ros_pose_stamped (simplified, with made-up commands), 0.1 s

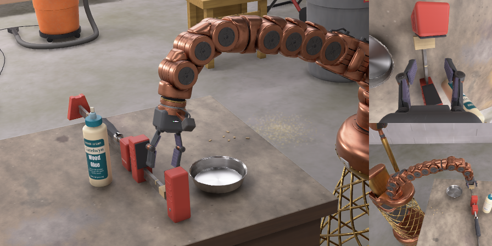R 714 379 115, 20 24 -95, 84 45 29, 58. Camera 631 1598 812, 2 -90 -44, -100 0 -4
pose: {position: {x: 0.7136, y: 0.3786, z: 0.1148}, orientation: {x: 0.499, y: 0.852, z: 0.157, w: 0.027}}
gripper: {position: 0.0577}

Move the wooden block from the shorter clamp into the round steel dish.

pose: {position: {x: 0.7133, y: 0.3847, z: 0.1096}, orientation: {x: 0.501, y: 0.851, z: 0.158, w: 0.027}}
